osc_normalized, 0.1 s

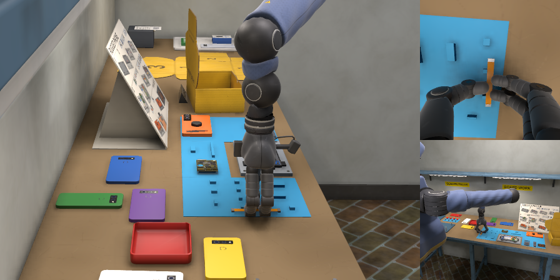R 702 -96 2, 0 1 -100, -27 96 1, 2, tips 0 -13 157, 15 11 159, -15 11 159. Base. Camera 514 1229 622, 20 -92 -33, -97 -22 3

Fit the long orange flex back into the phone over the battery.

[0.001, -0.003, 0.015, 0.000, 0.000, 0.000, 1.00, 0.000, 0.009, 0.004, 0.000, -0.007, 0.006, 0.000, -0.009, 0.004, 0.000, 0.000, 0.000]
